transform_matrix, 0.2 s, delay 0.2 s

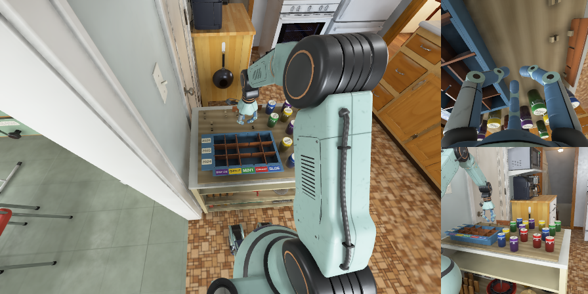R 560 40 104, 9 -4 -100, 68 -73 9, 22, tips 0 -19 146, 17 9 147, -16 9 147. Base. Head -4 58. Camera 41 205 684, 53 -4 -85, -7 -100 0
matrix: 0.727 0.681 0.085 0.560 0.686 -0.727 -0.045 0.040 0.032 0.091 -0.995 0.104; gripper: 0.022; thumb: 0.000 -0.019 0.146; index: 0.017 0.009 0.147; middle: -0.016 0.009 0.147
base: 0.000 0.000 0.000
head: -0.071 1.012

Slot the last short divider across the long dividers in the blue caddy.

matrix: 0.488 0.864 0.124 0.614 0.872 -0.489 -0.030 0.023 0.035 0.123 -0.992 0.103; index: 0.017 0.010 0.146; middle: -0.017 0.010 0.146
head: -0.073 1.010
